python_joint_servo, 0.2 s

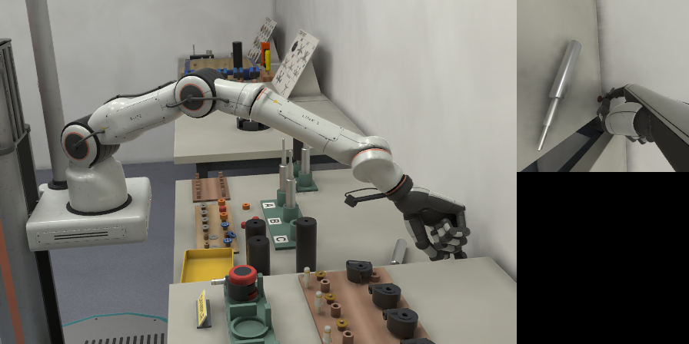R joints 29 60 52 -154 -29 101, 844 -430 50, 17 -61 -77, 88 45 -16, 0, tips 46 111 134, 41 156 172, 8 57 91, -14 53 83, -31 53 77. Torso joints 397. Base. Camera 317 -1483 701, 11 93 -35, 99 -13 -3
arm.servo_j([0.503, 1.049, 0.915, -2.693, -0.499, 1.769])
arm.gripper.move(0.000)
arm.move_thumb(0.046, 0.111, 0.134)
arm.move_index(0.041, 0.156, 0.172)
arm.move_middle(0.008, 0.057, 0.091)
arm.move_ring(-0.014, 0.053, 0.083)
arm.move_little(-0.031, 0.053, 0.077)
torso.move(0.397)
base.move(0.000, 0.000, 0.000)

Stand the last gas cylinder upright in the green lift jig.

arm.servo_j([0.503, 1.053, 0.914, -2.690, -0.495, 1.763])
arm.move_middle(0.008, 0.057, 0.092)
